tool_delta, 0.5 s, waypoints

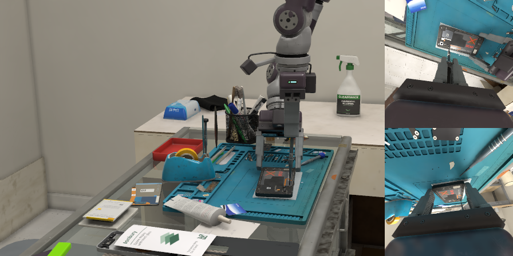R 177 461 1357, -12 80 -59, 98 0 -19, 74. L 189 350 1250, 0 100 0, 13 0 99, 14. Base. Camera 486, -1 26 96, 100 3 0

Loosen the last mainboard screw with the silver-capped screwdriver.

R500500500500500500494 L500499498500500500486 B500500500
